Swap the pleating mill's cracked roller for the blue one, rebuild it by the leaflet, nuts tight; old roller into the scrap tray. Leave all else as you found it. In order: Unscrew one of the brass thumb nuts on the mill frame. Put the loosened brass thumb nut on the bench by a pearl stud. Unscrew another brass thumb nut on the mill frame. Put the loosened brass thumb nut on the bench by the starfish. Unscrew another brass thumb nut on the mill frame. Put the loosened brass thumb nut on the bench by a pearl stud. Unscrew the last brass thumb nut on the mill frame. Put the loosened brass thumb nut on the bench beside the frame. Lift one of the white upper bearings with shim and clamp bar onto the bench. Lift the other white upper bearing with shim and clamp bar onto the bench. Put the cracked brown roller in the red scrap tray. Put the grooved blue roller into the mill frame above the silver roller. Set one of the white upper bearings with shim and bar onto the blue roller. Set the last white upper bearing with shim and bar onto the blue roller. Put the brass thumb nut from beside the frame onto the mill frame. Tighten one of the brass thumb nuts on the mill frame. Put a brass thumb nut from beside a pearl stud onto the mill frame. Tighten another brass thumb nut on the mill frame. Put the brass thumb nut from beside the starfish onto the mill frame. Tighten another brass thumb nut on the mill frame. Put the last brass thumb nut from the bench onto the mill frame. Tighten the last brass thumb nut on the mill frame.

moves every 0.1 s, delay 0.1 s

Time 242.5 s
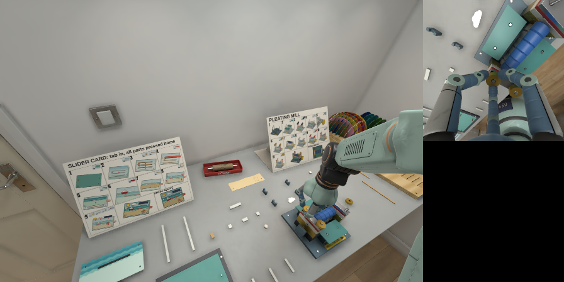C537 R587635328500600500536500407021t500482646i515508646m483509646e559517267

R500499499500532500500
R500499500500512500500
hold
hold
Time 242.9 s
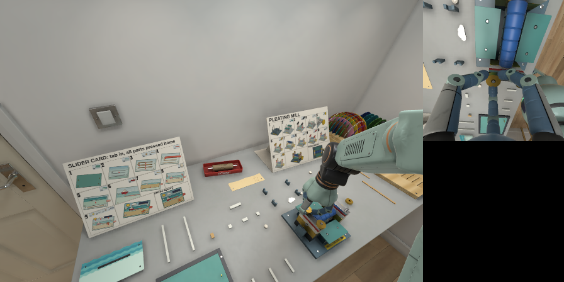C537 R587635328500600500498500400021t500482646i515509646m483509646e559517267

hold
Ri483494491m517489490
hold
R499498499
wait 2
R500498499500499500500t500510495i487495493m513492493
R500498499500497500500t500504498i495498498m505497498
R499499500500495500500t500499500i501501500m499501500
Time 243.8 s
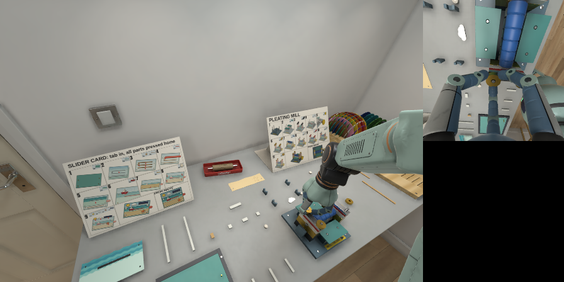C537 R587635328500600500499500400021t500481646i515509646m483509646e559517267

R499499500500489500500t500497500i503502500m497502500
R500499499500473500500t500495500i504502500m496503500
R500499499500457500500t500495500i505503500m496503500
R500500500500449500500
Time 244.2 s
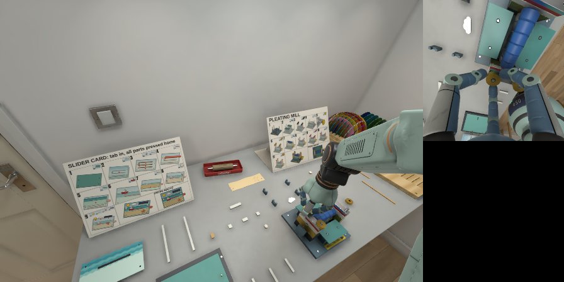C537 R587635328500600500529500404030t500477646i519511646m479511646e559517267

R500500500500447500500
R500500500500447500500
R500500500500448499500
R500500500500448499500
